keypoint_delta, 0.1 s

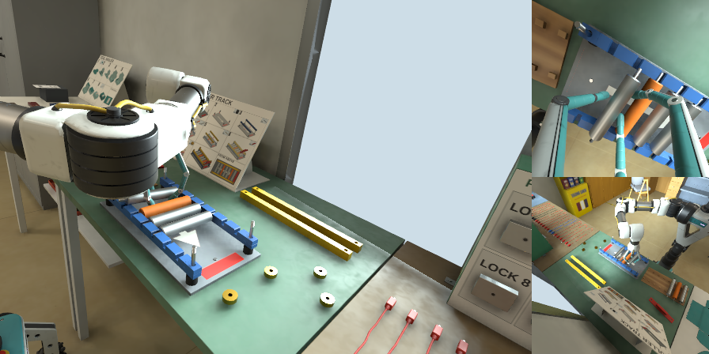R -225 402 714, -3 100 -2, 73 0 -68, 48, tips 0 -31 199, 26 15 199, -26 15 200. Base. Camera 453, 6 38 92, 99 -16 0

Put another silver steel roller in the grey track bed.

R500493501496501503502500497t500500500i502502500m500500500 B500500500
